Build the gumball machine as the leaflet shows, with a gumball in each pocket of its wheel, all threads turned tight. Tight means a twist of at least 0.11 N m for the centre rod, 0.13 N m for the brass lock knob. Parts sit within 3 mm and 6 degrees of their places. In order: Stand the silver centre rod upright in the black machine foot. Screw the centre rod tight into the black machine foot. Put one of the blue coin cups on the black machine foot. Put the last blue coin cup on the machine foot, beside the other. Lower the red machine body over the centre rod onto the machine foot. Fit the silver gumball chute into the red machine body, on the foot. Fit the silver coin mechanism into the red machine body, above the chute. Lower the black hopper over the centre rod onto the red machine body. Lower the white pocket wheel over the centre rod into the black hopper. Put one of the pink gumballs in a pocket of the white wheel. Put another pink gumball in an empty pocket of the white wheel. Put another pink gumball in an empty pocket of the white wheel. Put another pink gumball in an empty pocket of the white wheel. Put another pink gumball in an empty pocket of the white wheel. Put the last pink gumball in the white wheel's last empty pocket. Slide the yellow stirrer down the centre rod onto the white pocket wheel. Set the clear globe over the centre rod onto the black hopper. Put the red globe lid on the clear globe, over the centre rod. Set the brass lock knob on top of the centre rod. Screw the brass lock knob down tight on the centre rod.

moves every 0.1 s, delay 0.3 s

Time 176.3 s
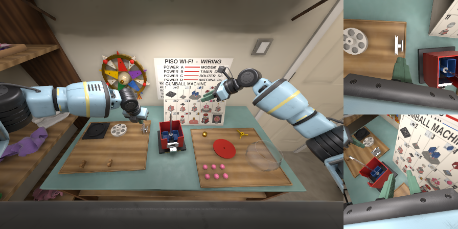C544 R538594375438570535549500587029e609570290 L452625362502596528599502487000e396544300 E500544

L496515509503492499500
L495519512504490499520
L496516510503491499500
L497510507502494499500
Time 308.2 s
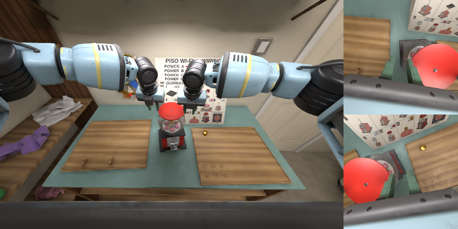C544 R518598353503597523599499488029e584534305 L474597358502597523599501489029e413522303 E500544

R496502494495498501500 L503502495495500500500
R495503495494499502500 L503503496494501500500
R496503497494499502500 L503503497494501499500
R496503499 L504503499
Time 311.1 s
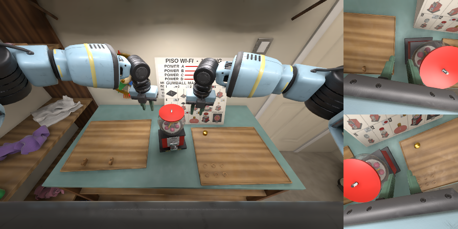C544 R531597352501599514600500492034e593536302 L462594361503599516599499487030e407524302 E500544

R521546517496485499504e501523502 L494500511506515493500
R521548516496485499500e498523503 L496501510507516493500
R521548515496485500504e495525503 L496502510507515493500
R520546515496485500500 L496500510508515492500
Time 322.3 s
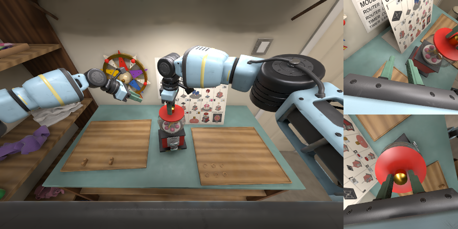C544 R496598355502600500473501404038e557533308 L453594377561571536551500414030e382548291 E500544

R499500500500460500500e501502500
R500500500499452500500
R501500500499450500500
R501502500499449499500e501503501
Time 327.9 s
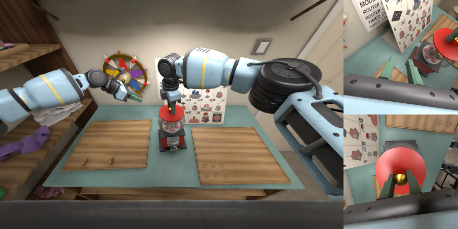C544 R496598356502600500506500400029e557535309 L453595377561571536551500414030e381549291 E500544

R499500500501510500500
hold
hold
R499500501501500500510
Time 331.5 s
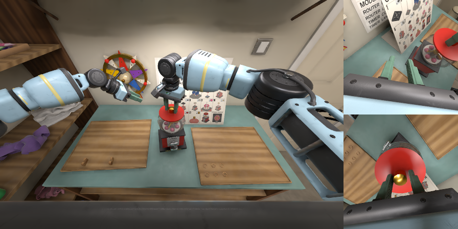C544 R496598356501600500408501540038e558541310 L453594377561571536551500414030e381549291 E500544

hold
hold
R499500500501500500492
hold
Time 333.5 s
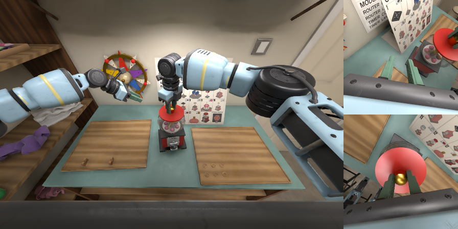C544 R496598355501600500582499557029e558539309 L453594377561571536551500414030e381549291 E500544

R499500500501550501500e499496499
R499500500501550501500
R499500500501551500500
R499500500501551500500
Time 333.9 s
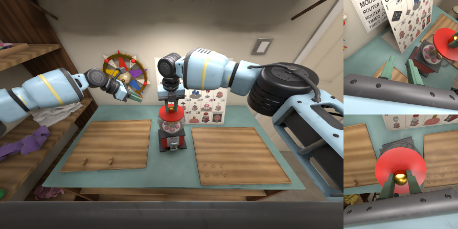C544 R496598355501600500600499494029e558537309 L452594377561571536551500414030e381548291 E500544

R499500500501551501500e500495500
R499500500501551501500
R499500500501551501500
R499500500501551501500
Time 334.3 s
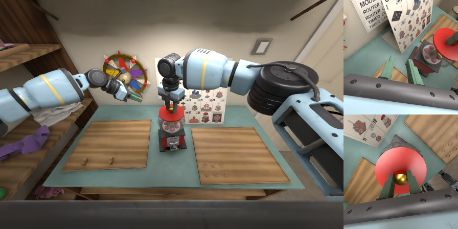C544 R496598356501600500560499420029e557536309 L453595377561571536551500414030e381549291 E500544

R499500500501550501500e499494500
R499500500501547501500
R499499500501530500500
hold
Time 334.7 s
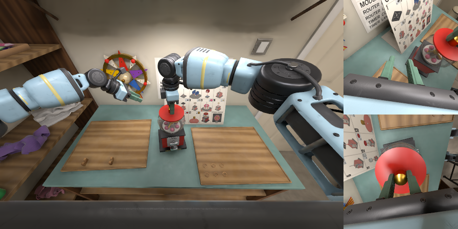C544 R496598355501600500488500401029e557534309 L453594377561571536551500414030e381548291 E500544

R499499501501501500500
hold
R499499500501500500510
R499499500501499500509
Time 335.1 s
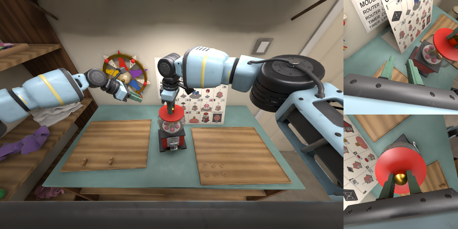C544 R496598355501600500471500404029e556534309 L453594377561571536551500414030e381548291 E500544

R500500501501499500500
hold
R501500500500497500500
R500500500500479500500
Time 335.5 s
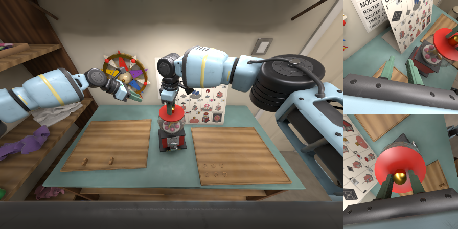C544 R496598355501600501471501404038e557534309 L453594377561571536551500414030e382549291 E500544

R500500500499459500500
R500500500499451499500e500502500
R500500500500450499500
R499500500500449500500
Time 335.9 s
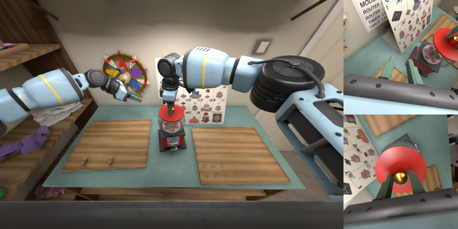C544 R496598355501600500512500401038e557535309 L453594377561571536551500414030e381549291 E500544

R500500500499449500500e501503500
R501500500499449499500
R500500500500449499500
R500501500499449499500e500503501
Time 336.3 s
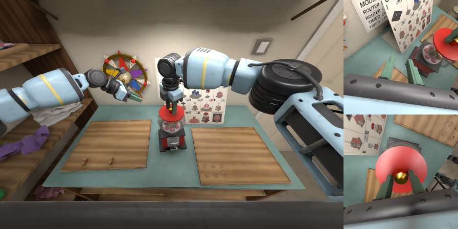C544 R496598356501600501577500437038e557536309 L453594377561571536551500414030e381549291 E500544

R500500500499449499500
R500500500499450500500
R500499500500450500500e501501500
R500500500500449499500
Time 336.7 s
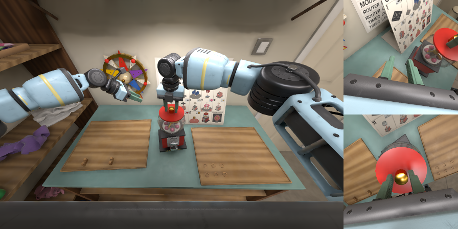C544 R496598355501600500600499509038e558537309 L453594377561571536551500414030e381548291 E500544

R500500500499449499500
R500501500499449499500e499502500
R500500501500449500500
R500499500500449500500
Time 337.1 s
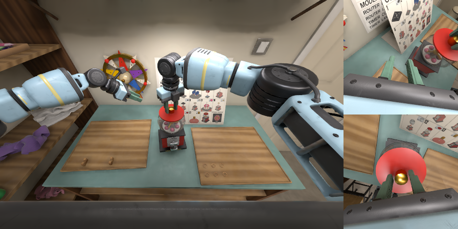C544 R496598355501600500573499569038e558539310 L453594377561571536551500414030e381549291 E500544

R500501499499450499500e500501500
R500500500499450499500
R500500501500449499500
R500500500500449500500e500501501
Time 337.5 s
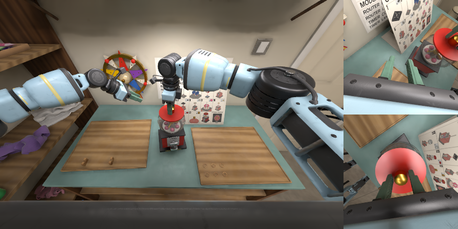C544 R496598355501600501504499600038e558539310 L453595377561571536551500414030e381549291 E500544

R500500500499450500500
R500500500499450499500
R500501500500452499500e500500500
R500500500500470500500
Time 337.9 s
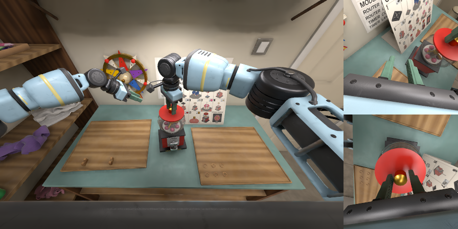C544 R496598356501600500434500575038e558540310 L453594377561571536551500414030e381548291 E500544

R500499500500490500500
hold
R500500500500500500492
hold
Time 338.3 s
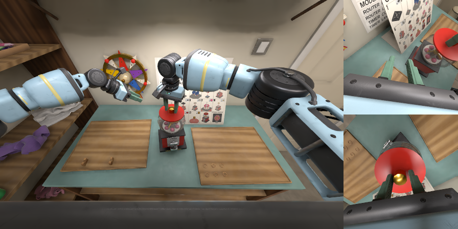C544 R496598356501600501407501538038e558540310 L453594377561571536551500414030e381549291 E500544

hold
R499500500500500500492
hold
hold
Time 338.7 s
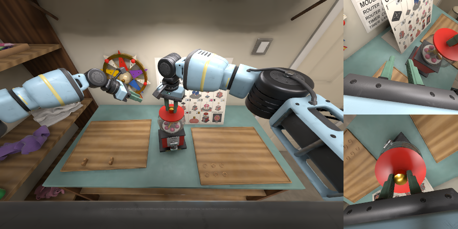C544 R496598355501600500407501538029e558540310 L453594377561571536551500414030e381549291 E500544

R499500500500504500500
R499500500500522500492
R499500500501540501500
R499500500501549501500e500498500
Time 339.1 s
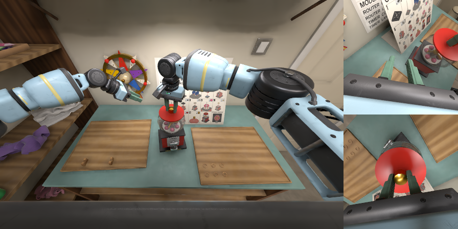C544 R496598355501600500408501540029e558540310 L453594377561571536551500414030e381549291 E500544

R499500501501551501500
R499500501501551501500
R499500500501551501500e500497500
R499500500501551501500
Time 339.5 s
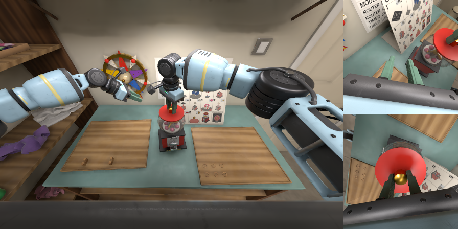C544 R496598356502600500462500593029e558540310 L453594377561571536551500414030e381549291 E500544

R499500501501550501500
R499500501501550501500e500497500
R499500500502551500500
R499500500502551500500
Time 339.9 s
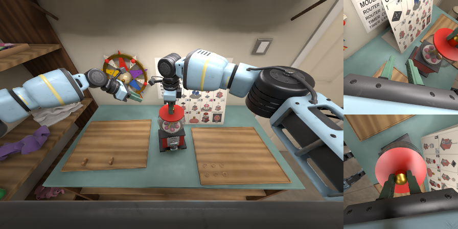C544 R496598356501600500528500596029e558540310 L453594377561571536551500414030e381549291 E500544

R499500501501551501500
R499500500501551501500e500495500
R499500500501550500500
R499500500501550500500
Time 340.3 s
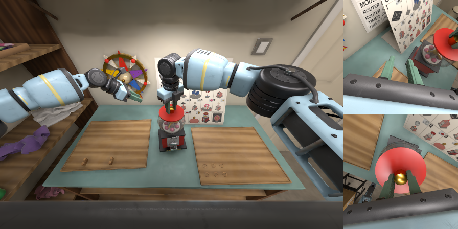C544 R496598356501600500591499540029e558539309 L453594377561571536551500414030e381549291 E500544

R499500500501551500500
R499500500501551500500e499495499
R499499500501551501500
R499499500501551501500
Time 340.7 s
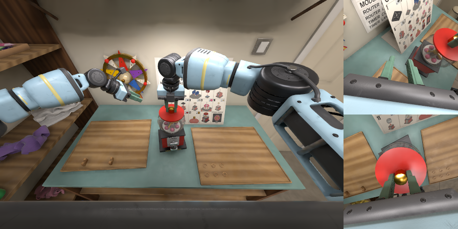C544 R496598355501600500597499475029e557537309 L453594377561571536551500414030e381548291 E500544

R499499500501551501500
R499499500501550501500e499495500
R499499500501550501500
R499499500501551500500
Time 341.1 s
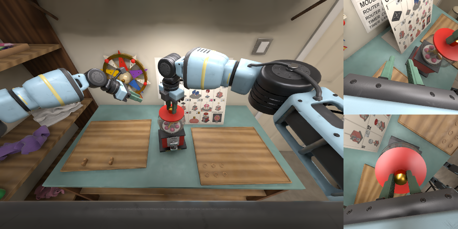C544 R496598355501600500552499415029e557536309 L453594377561571536551500414030e381549291 E500544

R499499501501547500500e499495499
R499499500502529500500
R499499500501511500500
hold
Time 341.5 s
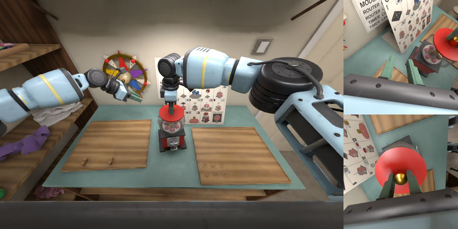C544 R496598355501600499481500402029e557534309 L453594377561571536551500414030e381548291 E500544

hold
R499499500501499500510
R499499500501499500509
hold
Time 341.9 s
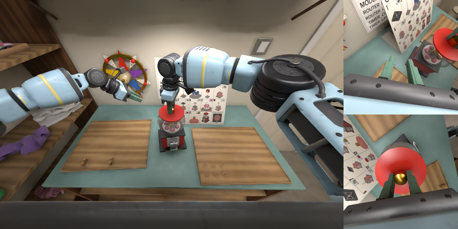C544 R496598355502600500471500404029e557533308 L453594377561571536551500414030e381548291 E500544

hold
R500501501500496500500
R500500501500479500500
R500500500499460500500
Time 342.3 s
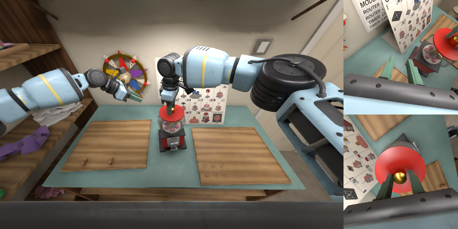C544 R496597355501600501472501404038e557533309 L453594377561571536551500414030e381548291 E500544

R501500500499451500500e501502500
R501500500500449500500
R500499500500449499500
R500501500499449499500
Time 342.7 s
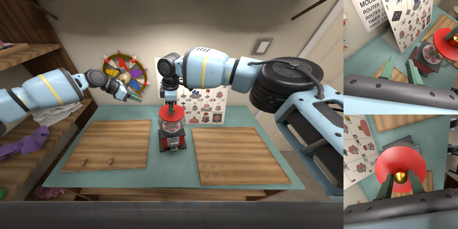C544 R496598355501600500521500402038e557535309 L453594377561571536551500414030e381548291 E500544

R499500500499449499500e500502500
R500500500500449500500
R500500500500449500500
R501500500499450499500e499501500
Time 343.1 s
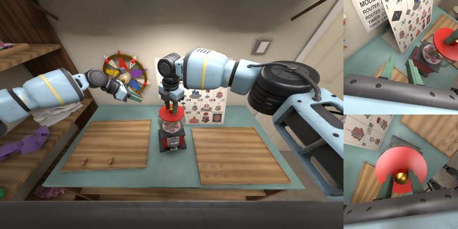C544 R496598355501600501583499445038e557536309 L453594377561571536551500414030e381548291 E500544

R500500500499450499500
R499500500500449499500
R500501500500449499500e500502500
R500500500499449499500
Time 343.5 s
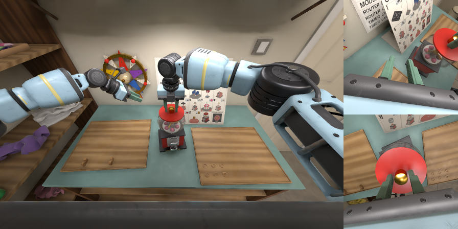C544 R496598355501600500598499518038e558537309 L453594377561571536551500414030e381548291 E500544

R500499500499449500500
R500501500499450500500e501502501
R500500500500450499500
R500500500500449499500
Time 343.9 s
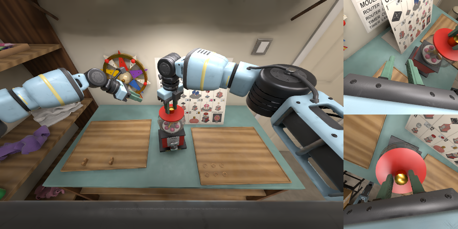C544 R496598356501600500558499582038e558539310 L453594377561571536551500414030e382549291 E500544

R500499500499449500500e500501500
R500500500499449500500
R500500500500449499500
R500501500500449499500e500501500
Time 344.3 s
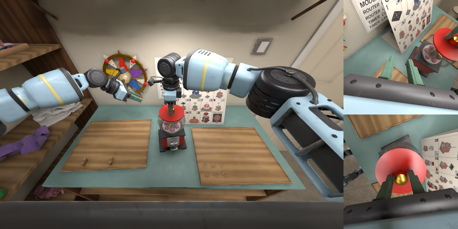C544 R496598355501600500476500597038e558540309 L453594377561571536551500414030e381548291 E500544

R500500500500450499500
R500499500500453500500
R500500500499471500500
R500500500500490500500
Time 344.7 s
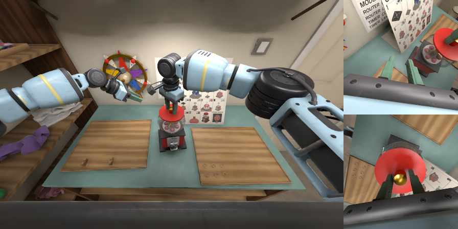C544 R496598355501600501420501561038e558540309 L453594377561571536551500414030e381548291 E500544

hold
R500500500500500500492
hold
hold
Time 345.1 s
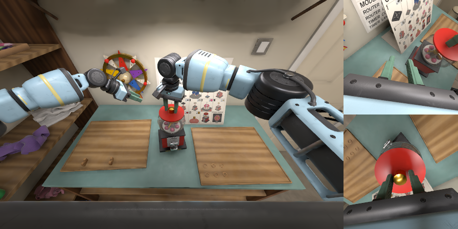C544 R496598355501600501407501537038e558541310 L453594377561571536551500414030e381548291 E500544

R499500501500500500492
hold
hold
R499500501500504500500
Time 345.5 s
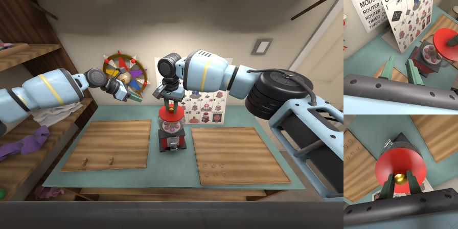C544 R496598355501600500407501537029e558541310 L453594377561571536551500414030e381548291 E500544

R499500501500522500492e499496499
R499500501501540500500
R499500501501549501500
R499500501501551501500e500497500
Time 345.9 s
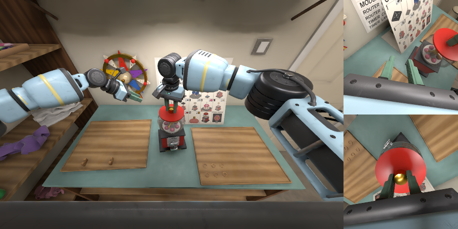C544 R496598355501600500418501557029e558540310 L453594377561571536551500414030e381548291 E500544

R499500501501552501500
R499500501501551501500
R499500501501551501500
R499500500501551501500e500496499
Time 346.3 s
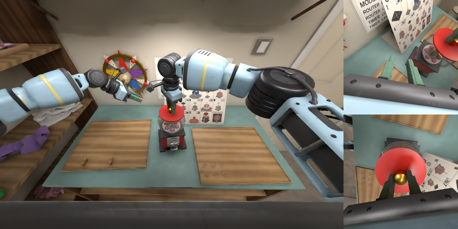C544 R496598355501600500480500598029e558539309 L453594377561571536551500414030e381548291 E500544

R499500500502551500500
R499500500502551500500
R499500500501550501500
R499500500501550501500e500496500
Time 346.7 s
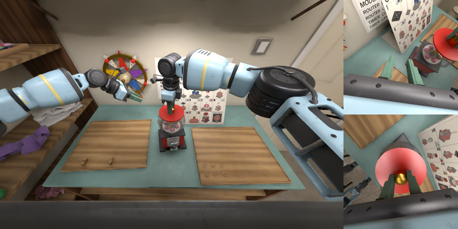C544 R496598356501600500546499589029e557539309 L452594377561571536551501414030e381548291 E500544

R499500500501551500500
R499500500501551500500
R499500500501551500500e500496500
R499500500501551501500
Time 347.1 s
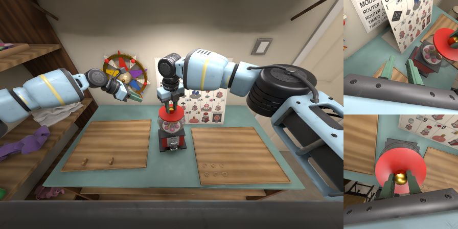C544 R496598356501600500595499532029e557538309 L453595377561571536551500414030e381549291 E500544

R499500500501550501500
R499500500501550501500e499496499
R498500500501551501500
R498500500501551501500
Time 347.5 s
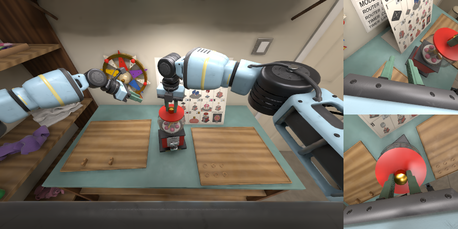C544 R496598355502600501591499458029e558537309 L453594377561571536551500414030e381548291 E500544

R498500500501551501500e500496500
R498500500501551501500
R498500500501551501500
R498500500502547501500e500495499
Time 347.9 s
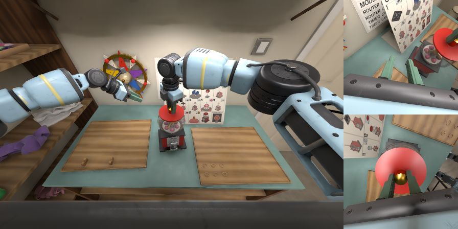C544 R496598355502600500526499404029e557535309 L453594377561571536551500414030e381548291 E500544

R498500500502529501500
R498500501501510501500
hold
hold
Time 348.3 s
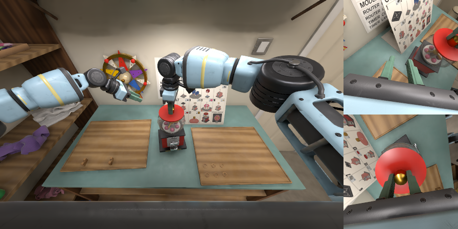C544 R496598355501600500472500404029e557534309 L452594377561571536551500414030e381548291 E500544

R498499501501500500510
R498499500501500500509
R499500500
hold
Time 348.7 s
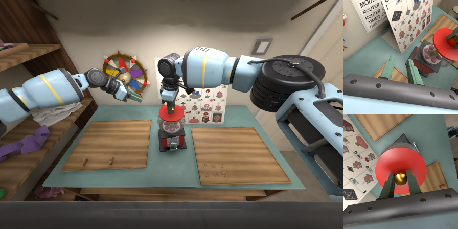C544 R496597355501600501471501404039e557534309 L453594377561571536551500414030e381548291 E500544

R501500501500496500500
R501500500499478500500
R500500500499460500500
R500500500500451500500e501502500
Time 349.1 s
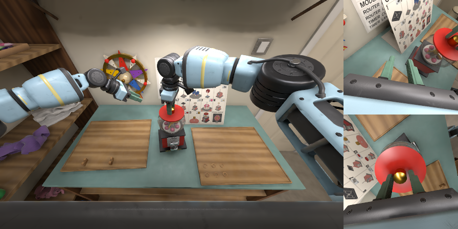C544 R496598355501600501474501404038e557534309 L453594377561571536551500414030e381548291 E500544

R500500500500449500500
R500500500499449499500
R500502500499450499500e500504501
R500500500500450499500
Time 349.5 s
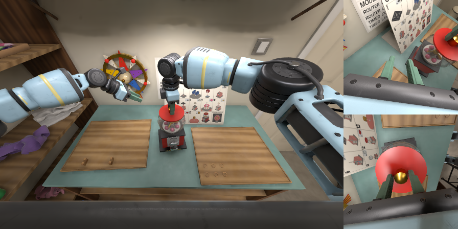C544 R496598356501600501549500413038e557535309 L453594378561571536551501414030e382549291 E500544

R500499500500449499500
R500499500499449500500e500502500
R500500500499449500500
R500500500500449499500
